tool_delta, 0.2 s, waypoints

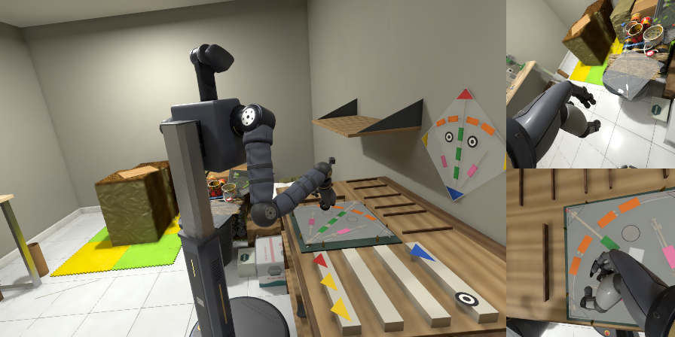R 255 493 1088, -37 61 70, 72 66 -20, 19, tips 17 23 107, 17 70 108, 6 44 74, -10 40 66, -21 39 60. L -284 363 1611, 0 100 0, 76 0 -65, 33, tips 15 -23 125, 24 -71 126, 6 -71 125, -10 -40 66, -21 -39 59. Base. Camera 1427, -3 27 96, 99 11 0

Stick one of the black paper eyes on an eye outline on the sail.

R499495508500500500499t500500500i500500500m500500500l500500500 L500500500500500500501t500500500i500500500m500500500r500500500l500500500 B500500500
